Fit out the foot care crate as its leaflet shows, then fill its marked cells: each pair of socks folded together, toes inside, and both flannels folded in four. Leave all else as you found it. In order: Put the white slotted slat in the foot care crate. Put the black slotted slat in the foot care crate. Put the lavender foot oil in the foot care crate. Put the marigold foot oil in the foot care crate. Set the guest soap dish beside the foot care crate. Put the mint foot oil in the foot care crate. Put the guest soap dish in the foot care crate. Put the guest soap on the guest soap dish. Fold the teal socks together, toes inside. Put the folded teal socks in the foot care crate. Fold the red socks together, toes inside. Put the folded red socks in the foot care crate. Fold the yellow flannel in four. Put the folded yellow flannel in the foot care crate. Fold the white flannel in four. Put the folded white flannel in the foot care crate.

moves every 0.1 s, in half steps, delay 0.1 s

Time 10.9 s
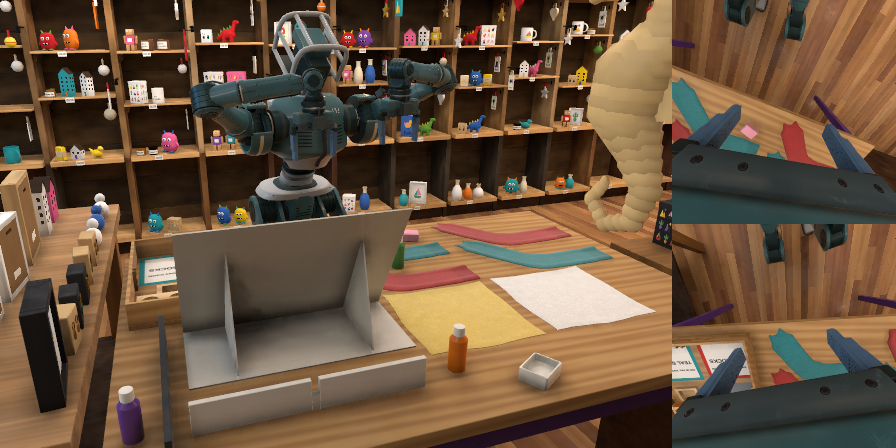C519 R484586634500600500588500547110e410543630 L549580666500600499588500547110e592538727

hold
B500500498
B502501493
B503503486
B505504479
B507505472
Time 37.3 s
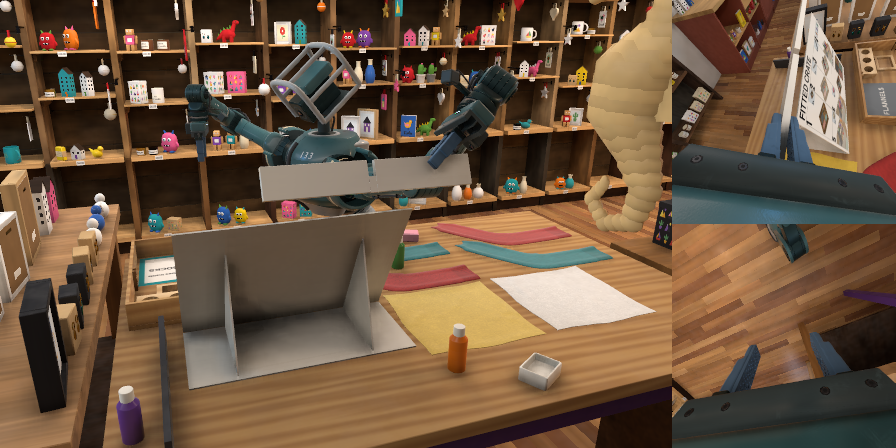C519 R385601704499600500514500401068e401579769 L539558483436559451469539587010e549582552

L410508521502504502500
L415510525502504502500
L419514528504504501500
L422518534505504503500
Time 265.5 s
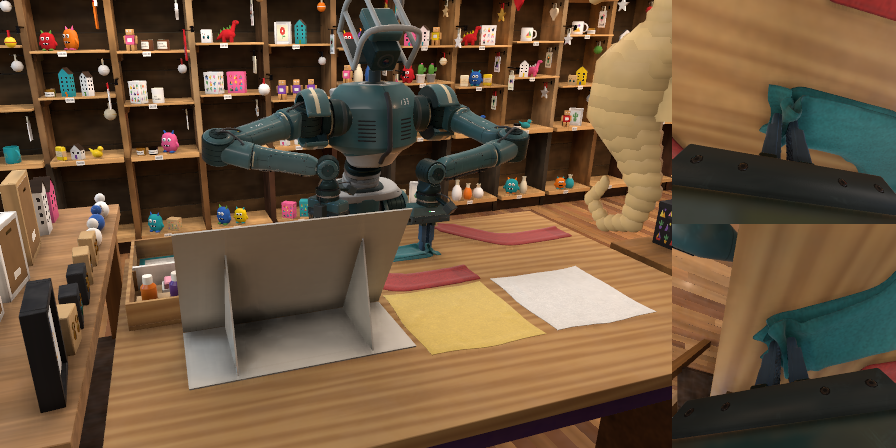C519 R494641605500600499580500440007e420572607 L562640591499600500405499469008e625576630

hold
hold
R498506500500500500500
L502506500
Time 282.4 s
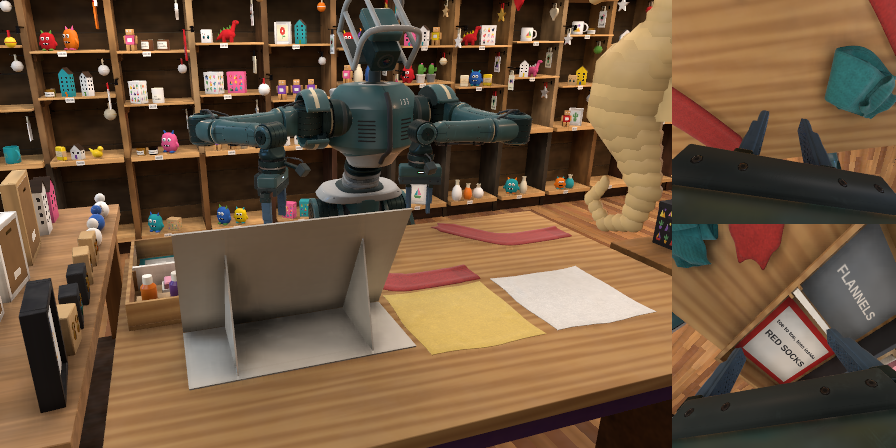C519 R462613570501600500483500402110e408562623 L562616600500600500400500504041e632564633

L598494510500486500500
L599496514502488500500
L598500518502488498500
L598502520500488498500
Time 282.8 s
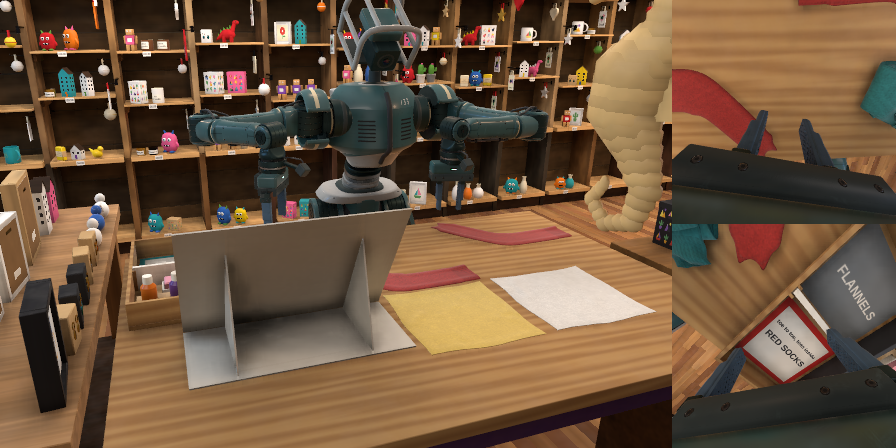C519 R462613570501600500483500402110e408562623 L583614603499600500400499495044e647564647

L599504524500488500500
L599506526500490500500
L597506526500490500500
L597506524500488498500
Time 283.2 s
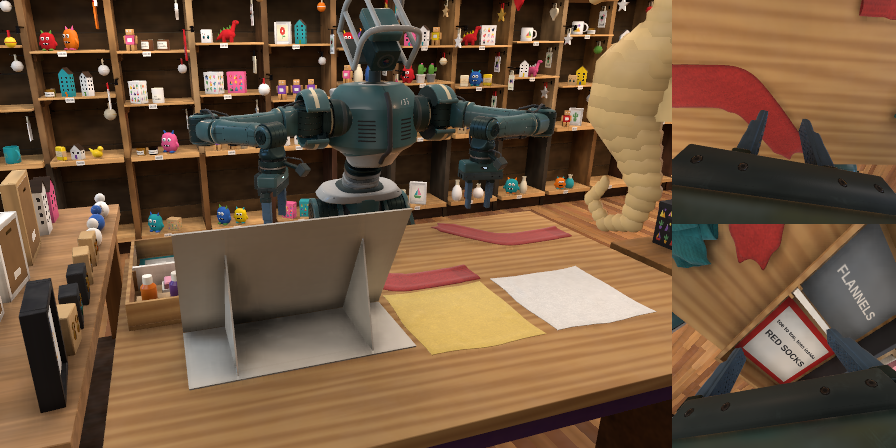C519 R462613570501600500483500402110e408562623 L604615608499600500401499487044e657564664

L597506524502488498500
L597506526502490500500
L597506526500490500500
L597506526500488498500
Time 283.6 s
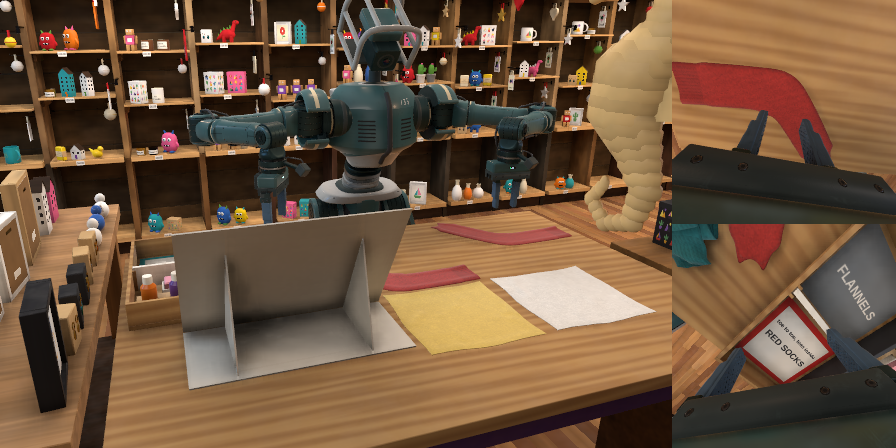C519 R462613570501600500483500402110e408562623 L622616613500600500402500479044e661564676

L597506524500488498500
L592510523500490500500
L584516522500492500500
L572524522
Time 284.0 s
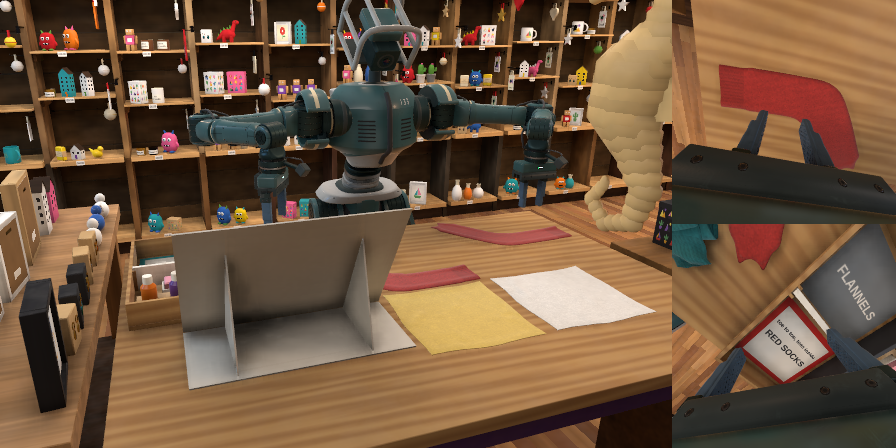C519 R462613570500600500483500402110e408562623 L642618618500600500404500472044e663564690

L563530519
L557534516
L553536516
L543530514
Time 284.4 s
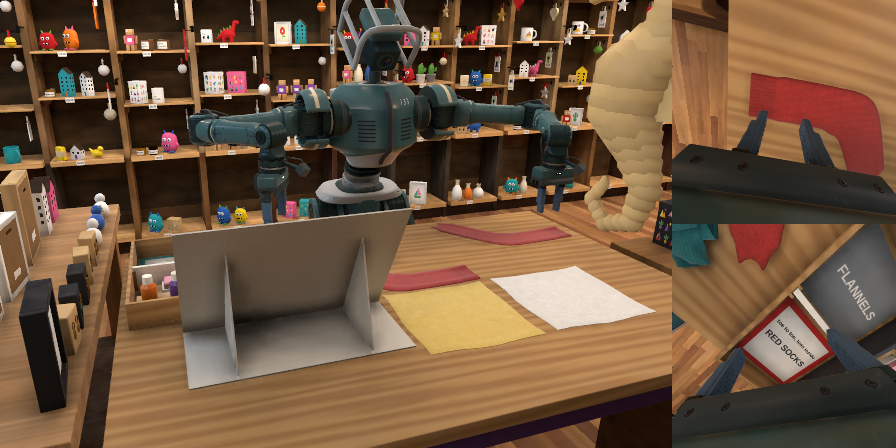C519 R462613570500600500483500402110e408562623 L658625623500600500405500470044e663565697

L524516509
hold
hold
hold
hold
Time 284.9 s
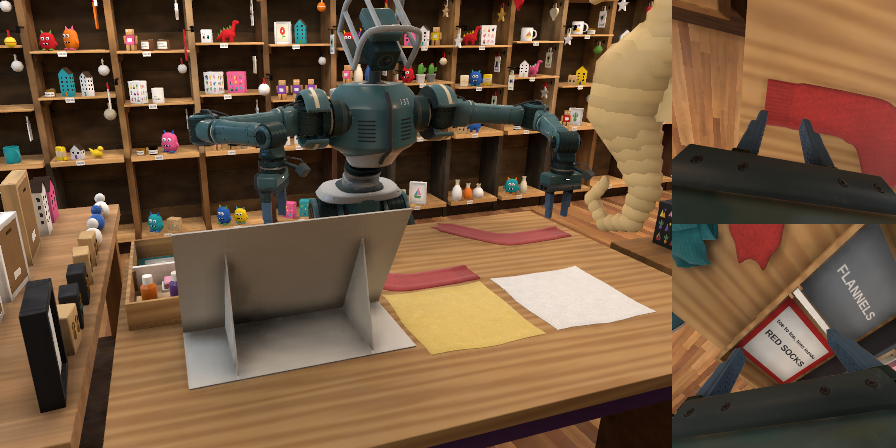C519 R462613570500600500483500402110e408562623 L662628625500600500405500470044e663565699

L498500498e501492496
hold
hold
hold
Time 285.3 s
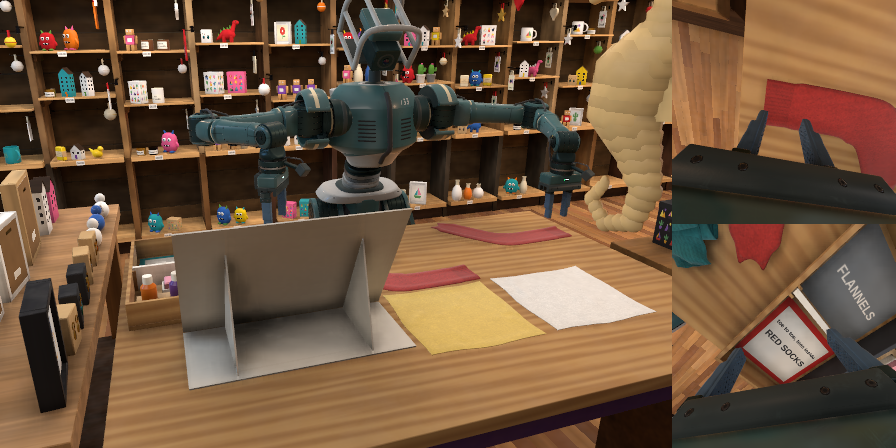C519 R462613570500600500483500402110e408562623 L662628624500600500405500470044e663564698

R534506509500502502500
R570510520
R587512525500502500500e527502453
R587514525e531500451
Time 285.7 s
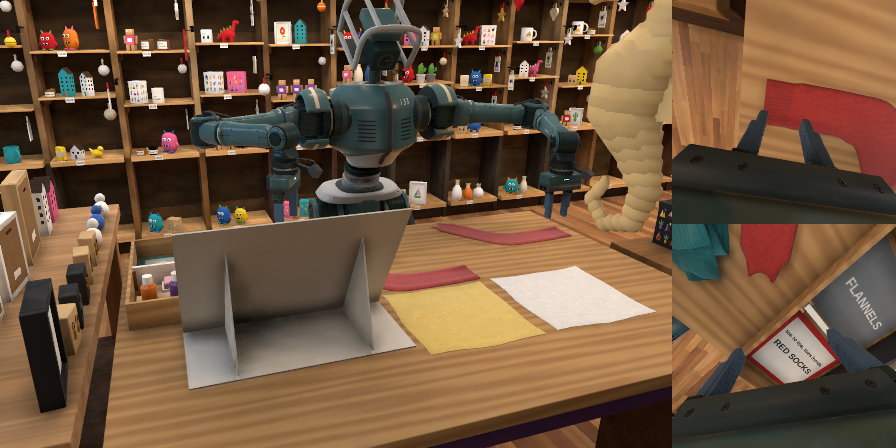C519 R474615573500600500481500402110e412563616 L662628624500600500405500470044e663564698

R586514524500502500500
R586514524500504500500
R587512525
R585514526
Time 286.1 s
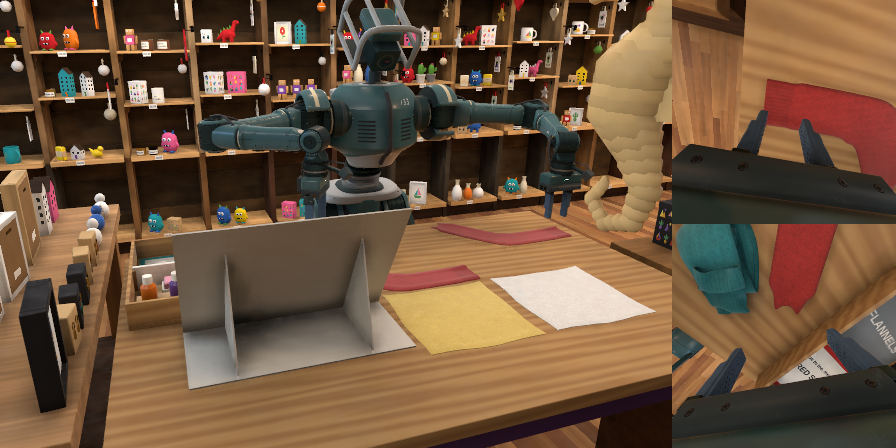C519 R492617579500600500479500402110e421564605 L662628624500600500405500470044e663564698

R584514524500502500500
R582514524
R576518521500502500500
R568522520
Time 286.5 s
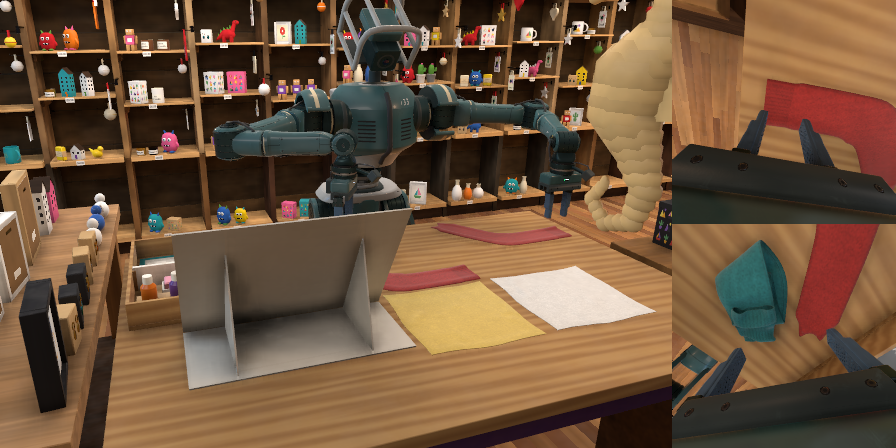C519 R509621584500600500478500402110e435567594 L662628624500600500405500470044e663564698

R557528518
R549530515e543510477
R544532514
R540530512
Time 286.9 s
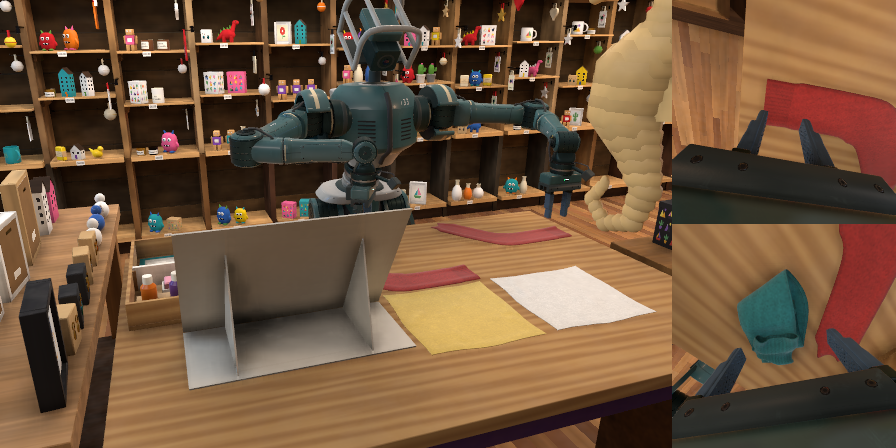C519 R520627587500600500478500403110e445570589 L662628624500600500405500470044e663564698

R526520508
hold
hold
hold
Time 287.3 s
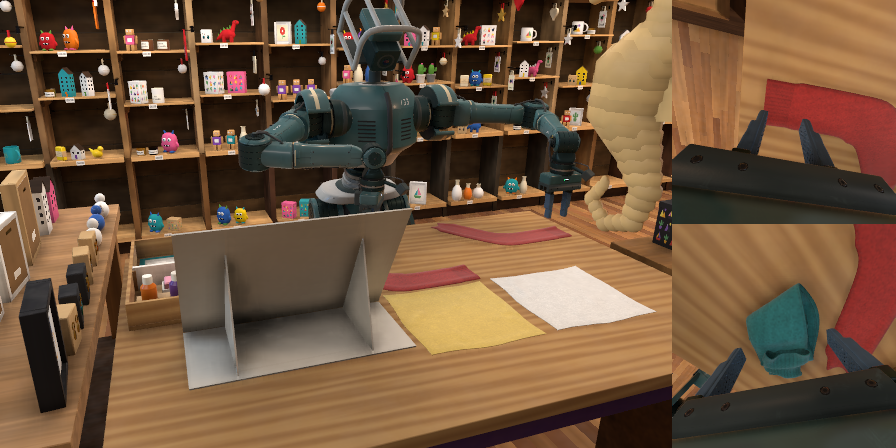C519 R523629588500600500478500403110e448571587 L662628624500600500405500470044e663564698

hold
R500514500
R500530500
R500540500
R500540498
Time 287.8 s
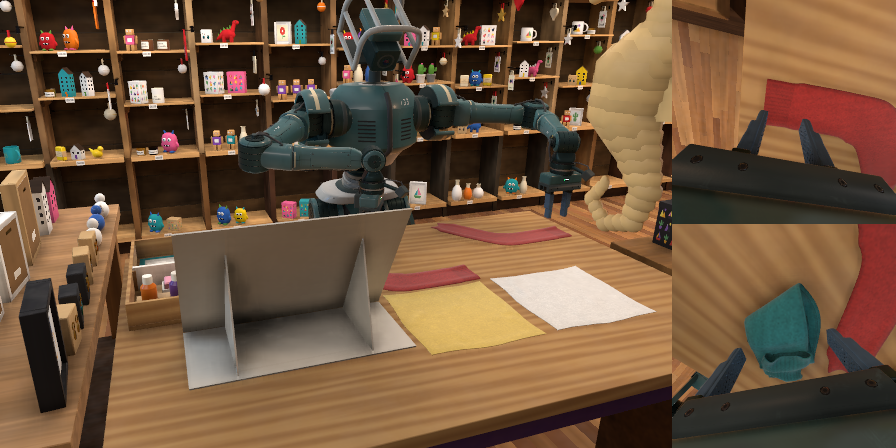C519 R523633588500600501478501402110e448574588 L662628624500600500405500470044e663564698

R500538498
R498536498
R500522500
hold
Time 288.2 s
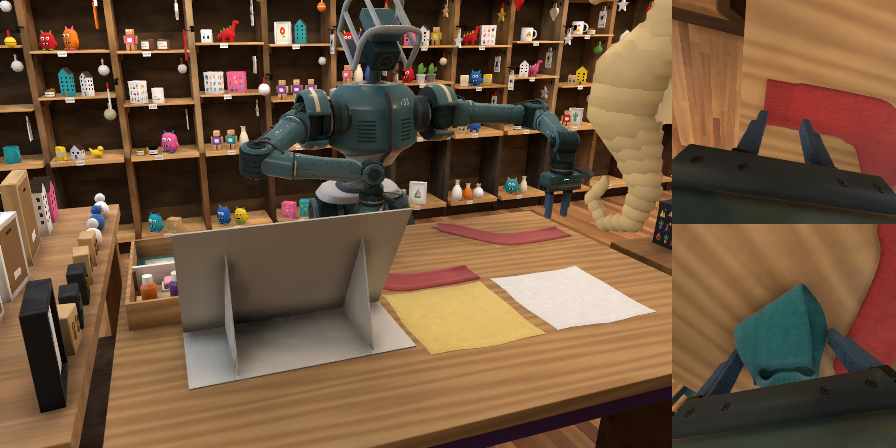C519 R523641588500600501478501402110e448577588 L662628624500600500405500470044e663564698

R500500500
hold
hold
R500502500
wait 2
R500502500500500500490
R500504500500500500490
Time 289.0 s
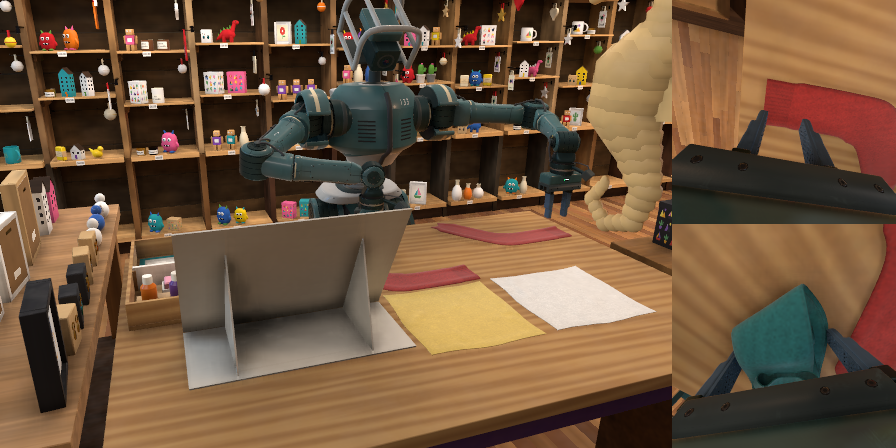C519 R523641588500600500478500402110e448577588 L662628624500600500405500470044e663564698

R500504500500500500490
R500502502500500500490
R500502502502500500490
R500502502502500500490
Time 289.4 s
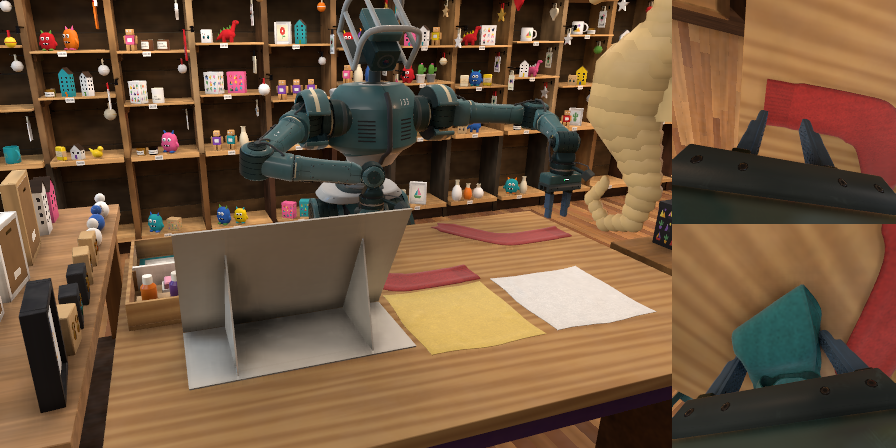C519 R523641588500600499478499403090e449577588 L662628624500600500405500470044e663564698

R500504500502500500490
R498504500502500500490
R498504502502500500490
R500502502502500500490
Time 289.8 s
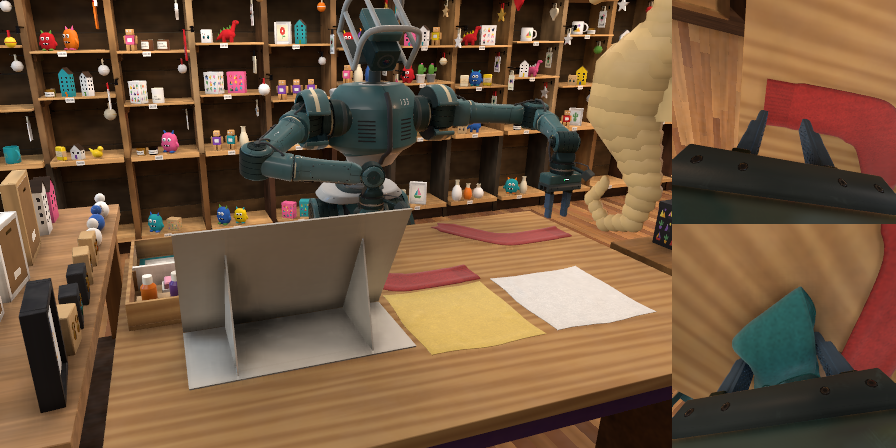C519 R523641588500600500478500403070e448577588 L662628624500600500405500470044e663564698

R500504502502500502490
R500504502502500500490
R500502502500500500490
R498502502500500500490
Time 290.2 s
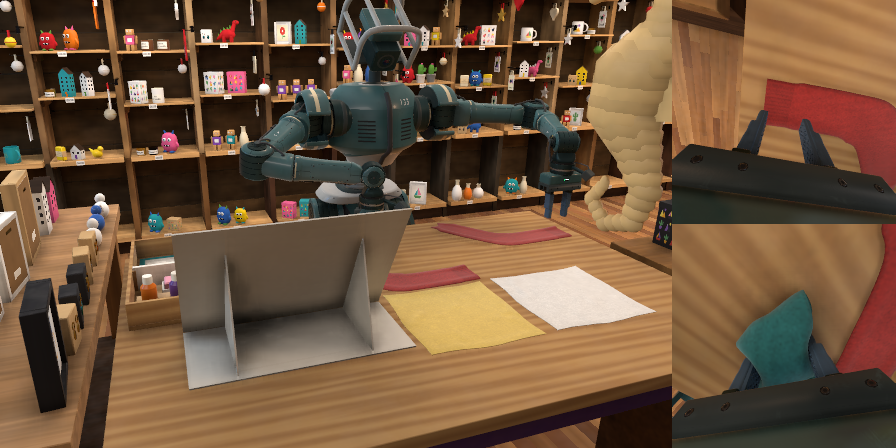C519 R523641588500600499477499403051e448577588 L662628624500600500405500470044e663564698

hold
R500504500
hold
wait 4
R500504502502500500490
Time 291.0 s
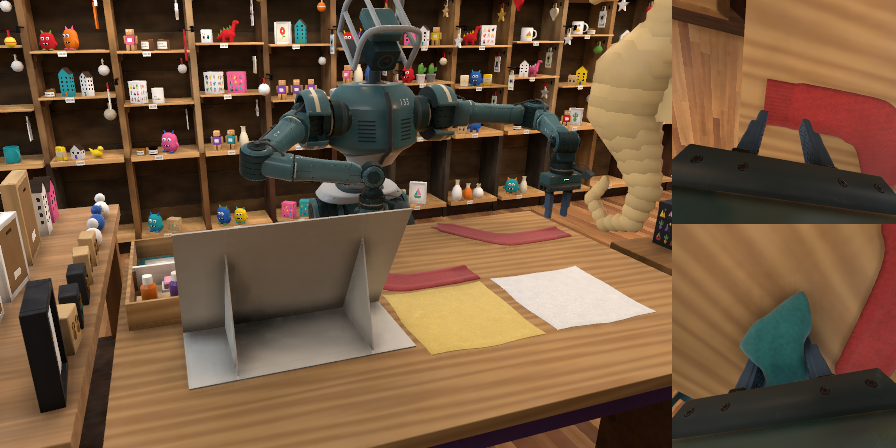C519 R523641588500600499477499403043e448577588 L662628624500600500405500470044e663564698

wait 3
R498502500
hold
R498492500
R498472500
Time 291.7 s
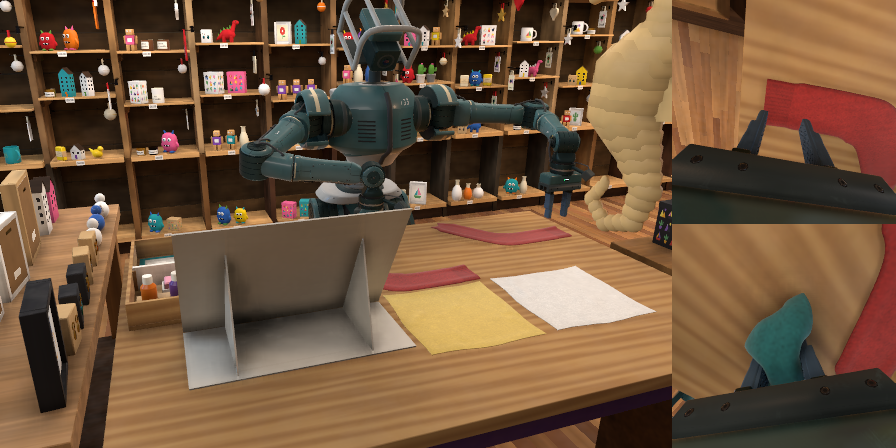C519 R523641588500600500478500403033e448577588 L662628624500600500405500470044e663564698

R498456498
R498452500
R494452499
R490452498
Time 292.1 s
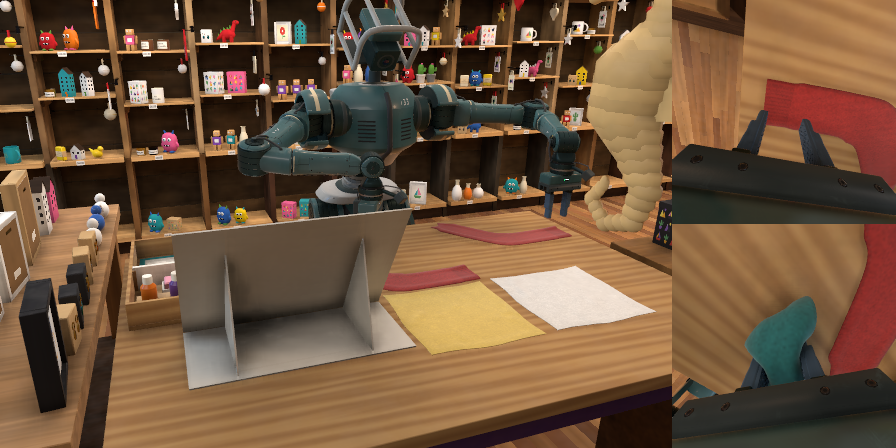C519 R522633588500600500477500403033e447573588 L662628624500600500405500470044e663564698

R481452495500502500500
R471452492502506500500
R460450492502510500500
R454450491500512502500
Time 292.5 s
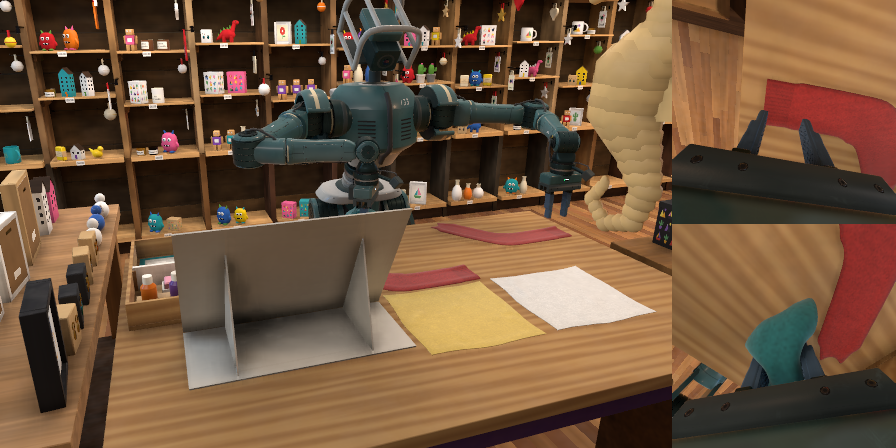C519 R518622586501600500475501403033e441568590 L662628624500600500405500470044e663564698

R452450489500512502500
R452450489502510500500
R460460492502508500500
R479480495
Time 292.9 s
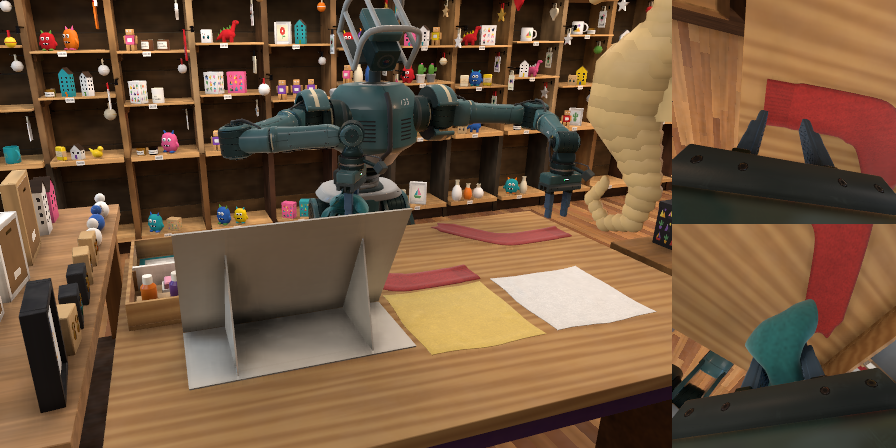C519 R508612584500600501467501406033e433564595 L662628624500600500405500470044e663564698

hold
hold
hold
hold
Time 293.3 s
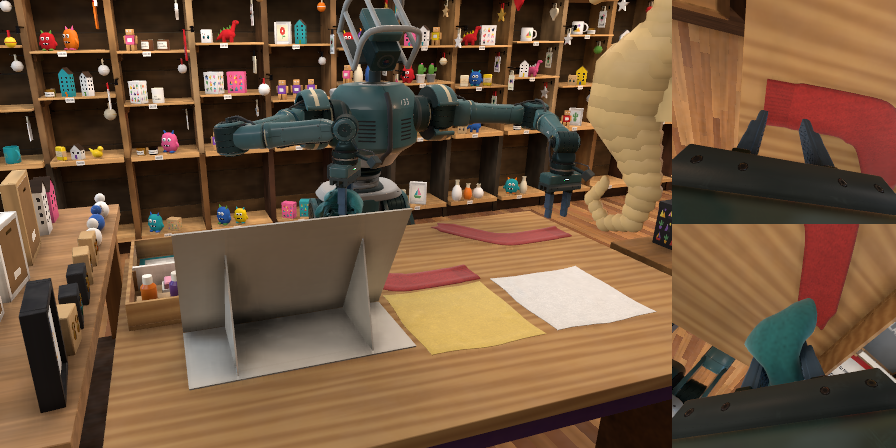C519 R506611584500600501466501406033e432563595 L662628624500600500405500470044e663564698

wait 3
R472500490500508500500
R442498480500514500500
R427498474498516500500e446488544
R429500474498516500500
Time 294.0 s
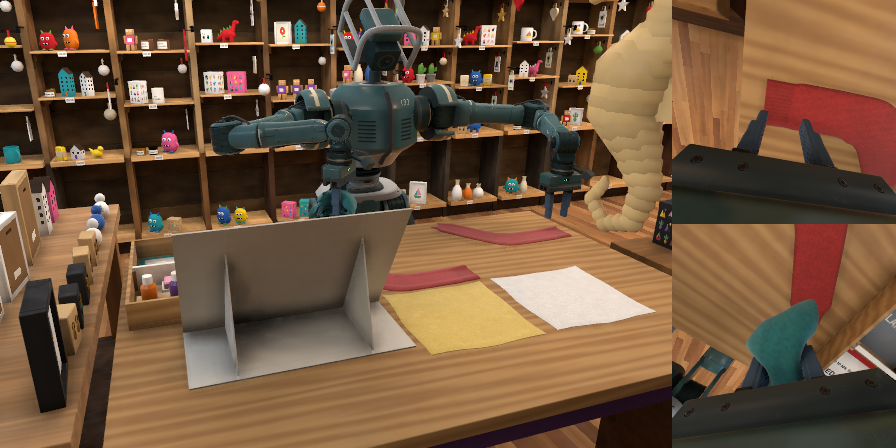C519 R498610581500600501460501408033e425563601 L662628624500600500405500470044e663564698

R432500476500518500500
R432500476500518500500
R430500476500516500500
R430500476500516500500
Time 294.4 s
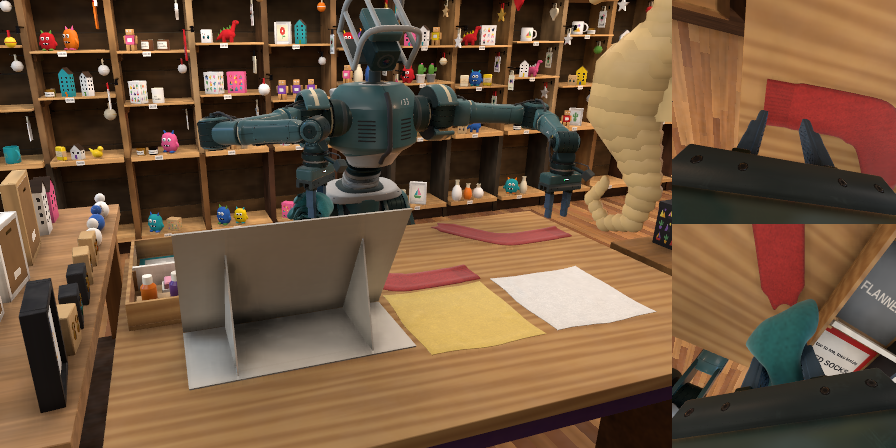C519 R484610576500600500449501414033e416562611 L662628624500600500405500470044e663564698

R432500476500516500500
R431498474498516502500
R431498474498518502500
R432498476500518500500
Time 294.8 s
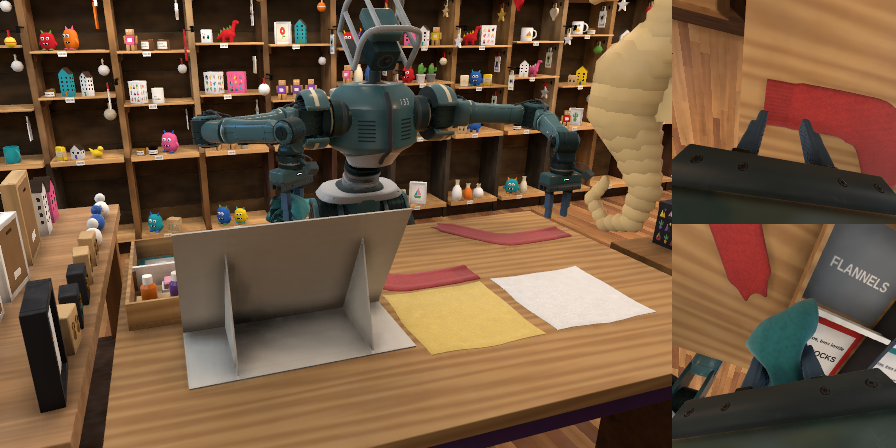C519 R469610570500600500439500421033e411562619 L662628624500600500405500470044e663564698

R432500476500516500500
R430500476500516500500
R430500478500516500500
R431502482498518500500
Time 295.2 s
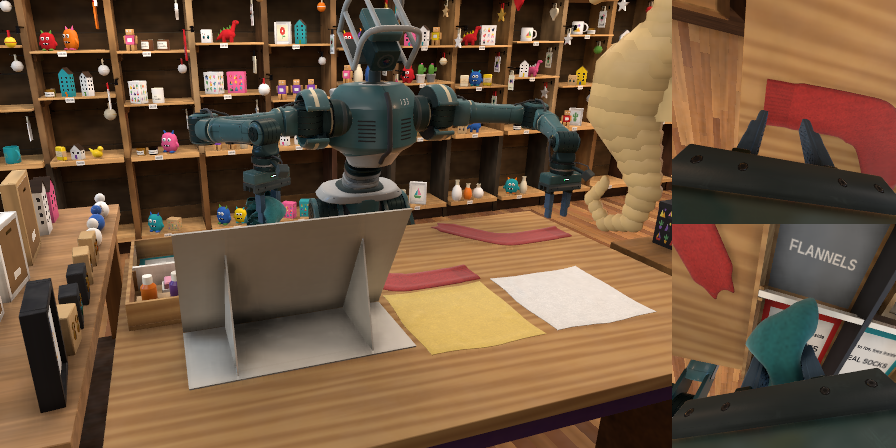C519 R455610565500600500430500429033e408561624 L662628624500600500405500470044e663564698

R429502486498518502500
R428502491500518502500
R428502493500518500500
R428504493500520500500
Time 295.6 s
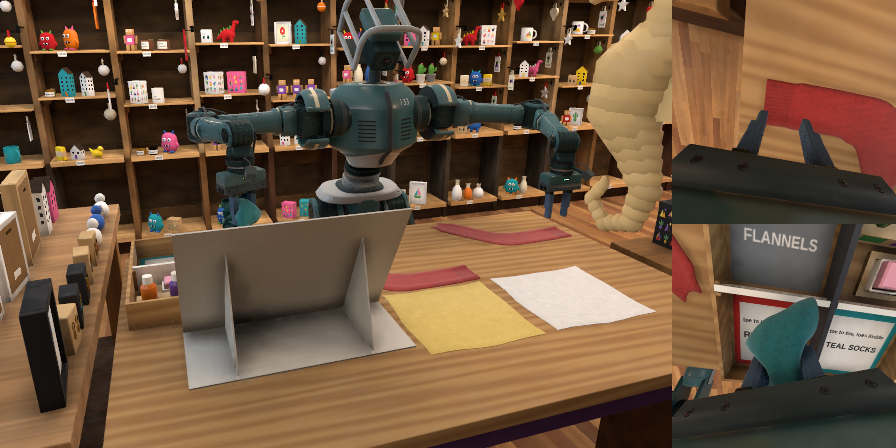C519 R441611562500600500422500437033e406561628 L662628624500600500405500470044e663564698

R428504493500520500500
R428504493500518500500
R426502493498518500500
R426502493498520502500
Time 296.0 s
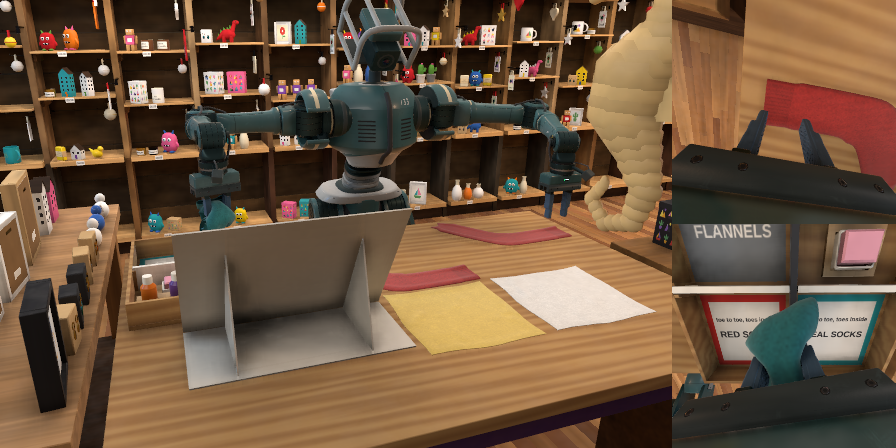C519 R424612561500600500413500450033e404560633 L662628624500600500405500470044e663564698

R428504494500520502500
R430506494500518500500
R434508494500518500500
R441514495500518500500
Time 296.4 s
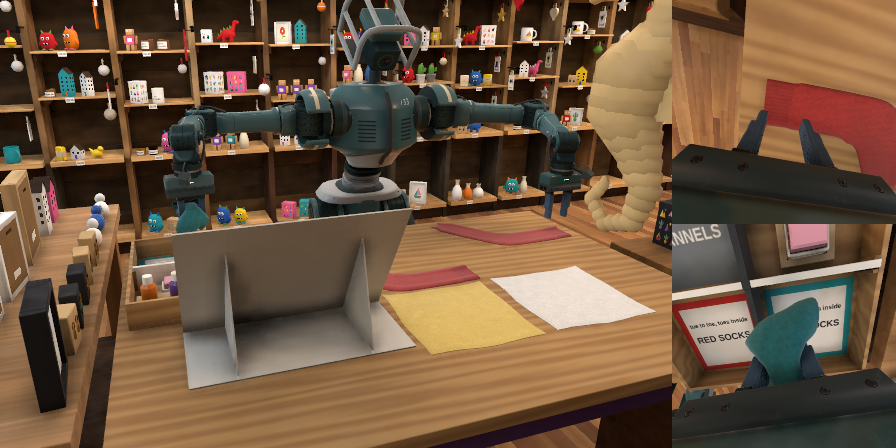C519 R409612559500600500407500463033e404560634 L662628624500600500405500470044e663564698

R457524494
R471534498
R486544498
R492544499
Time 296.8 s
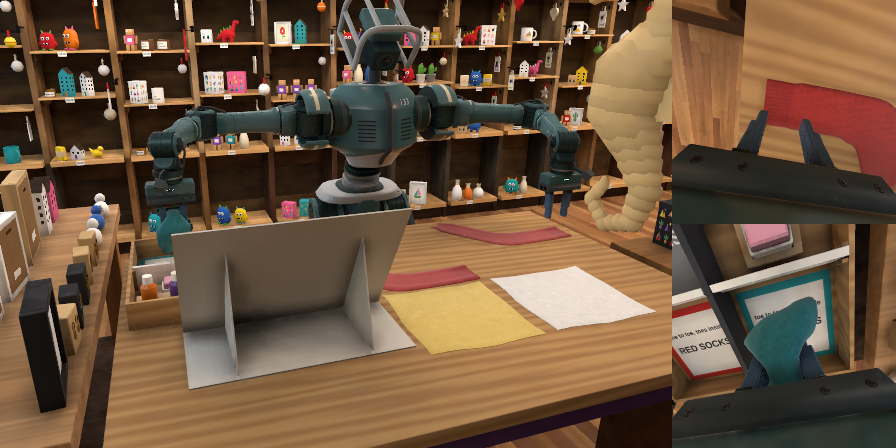C519 R401617558500600500405500469033e404560633 L662628624500600500405500470044e663564698

R496528501
R498510500
hold
hold
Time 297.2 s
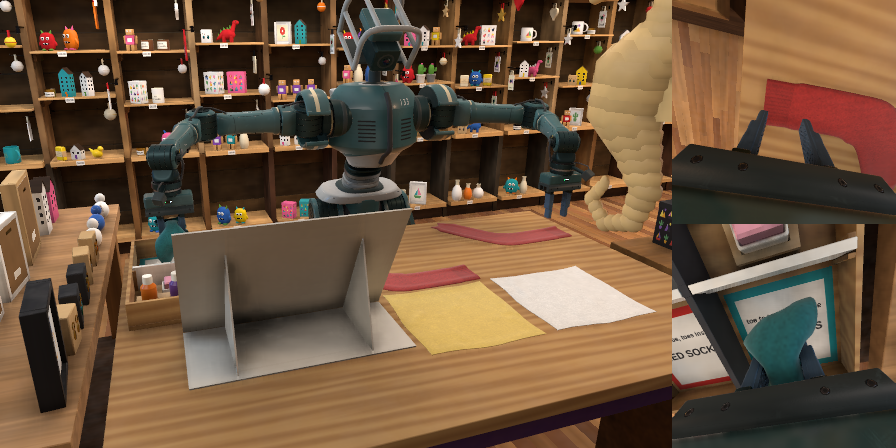C519 R400623558500600500405500469033e404561633 L662628624500600500405500470044e663564698

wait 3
R500512500
R498526500
R498534502
R498532502
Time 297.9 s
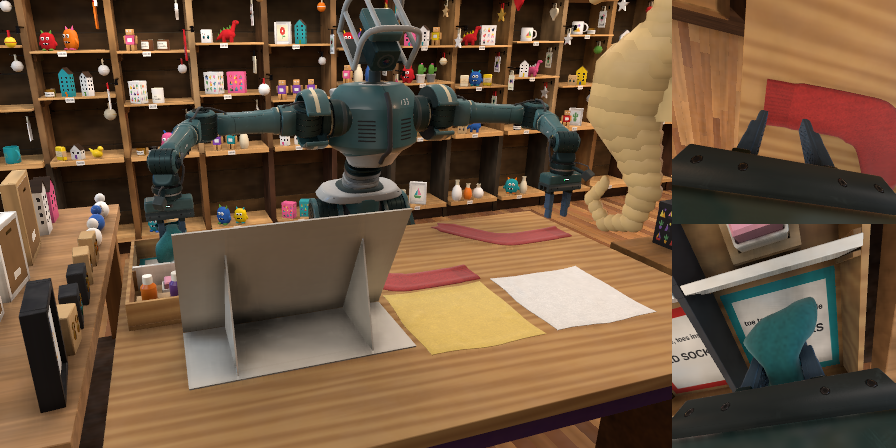C519 R399628559500600500405500469033e404561633 L662628624500600500405500470044e663564698

R498532500
R498532500
R498532500
R498530500
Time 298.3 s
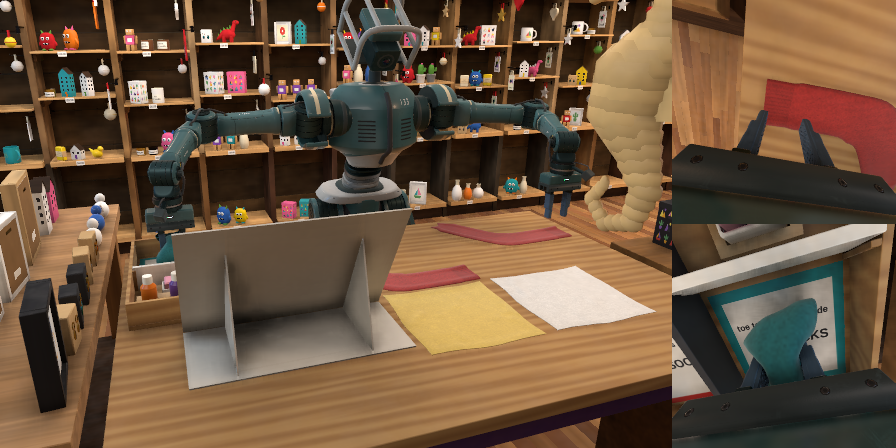C519 R399635559500600500405500469033e405562631 L662628624500600500405500470044e663564698

R500520502
hold
R500500500
hold
hold
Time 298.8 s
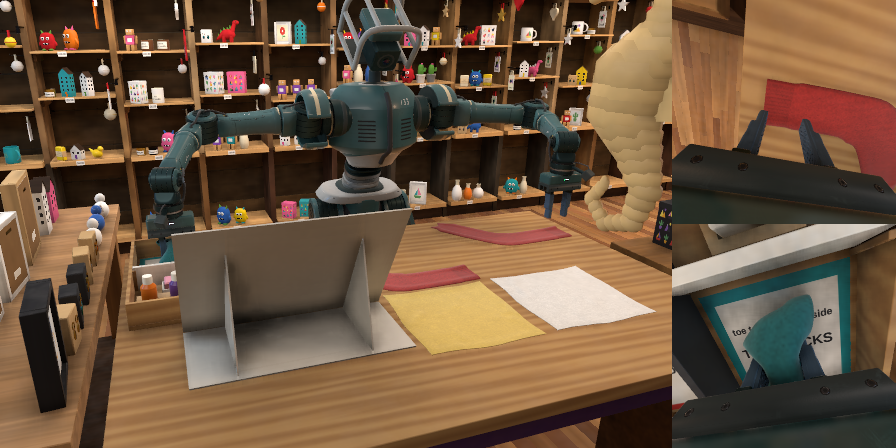C519 R399637559500600500405500469033e405562631 L662628624500600500405500470044e663564698

R500500500500502502540
R500500500500502502540
R500500500500500500540
R500500500500500500540
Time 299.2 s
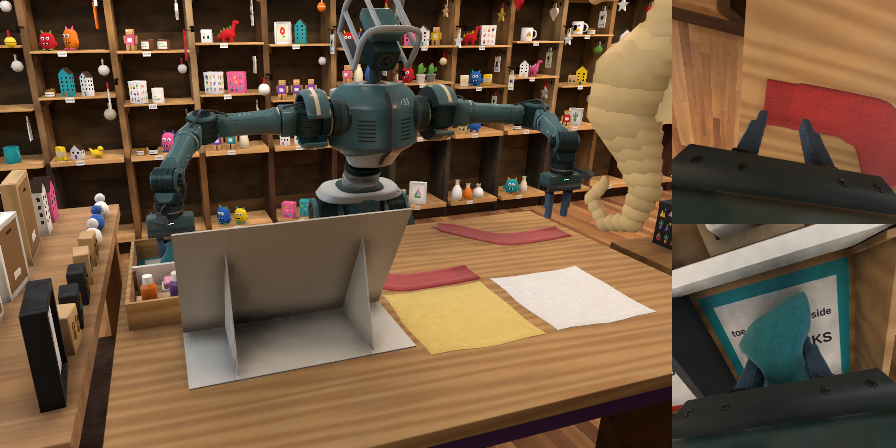C519 R399637559499600500405500469052e405562631 L662628624500600500405500470044e663564698

R500500500500500500540
R500500500500500500540
R500500500500500500540
hold
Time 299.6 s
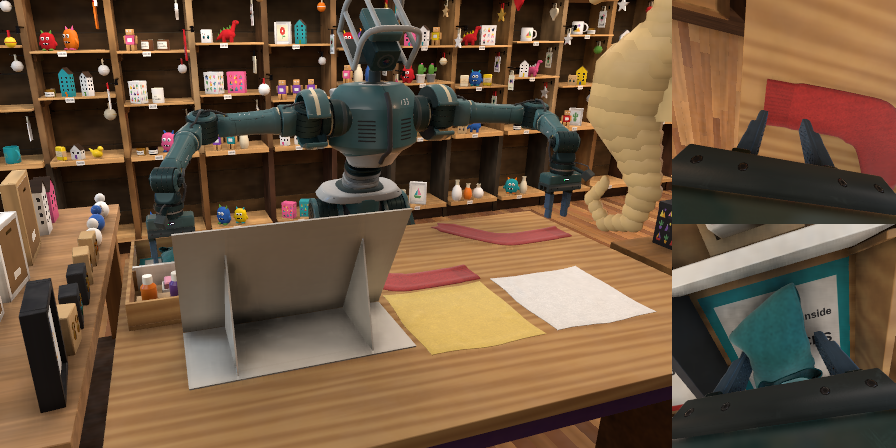C519 R399637559499600500405499470088e405562631 L662628624500600500405500470044e663564698

hold
hold
hold
hold
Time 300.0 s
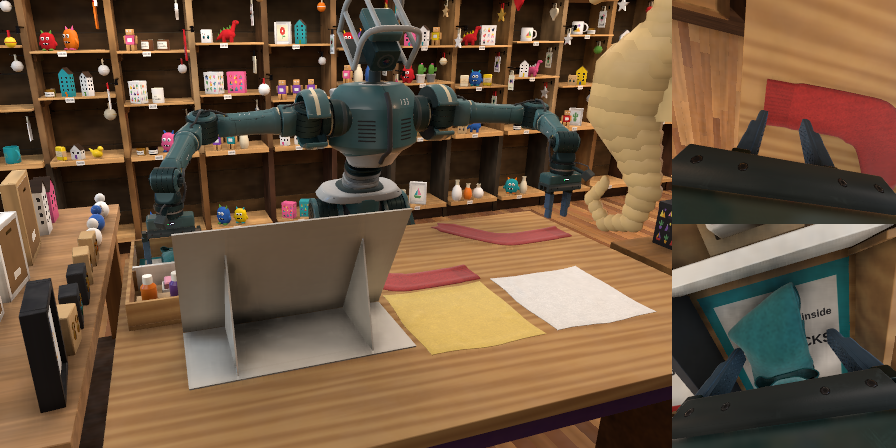C519 R399637559499600500405499470110e405562631 L662628624500600500405500470044e663564698

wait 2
R500472500
R500444500
R500430502
R502432502
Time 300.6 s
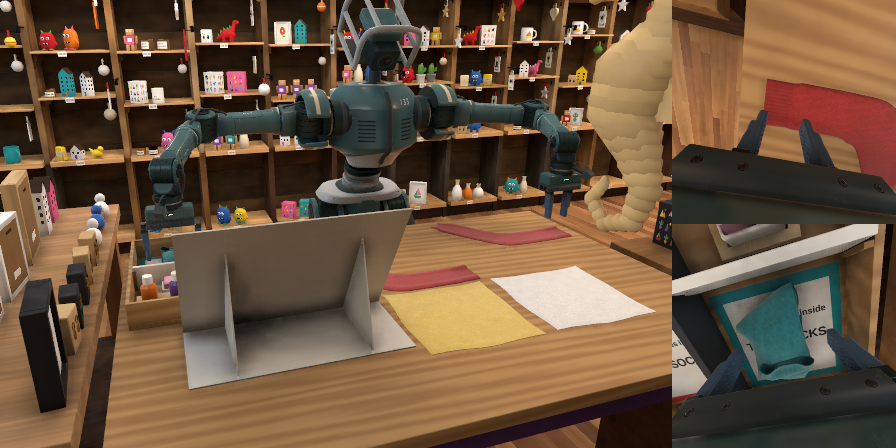C519 R399630559499600500405499470110e404561632 L662628624500600500405500470044e663564698

R510438502500498498500
R525448502500496498494
R551460504500486500500
R574472507500474500489
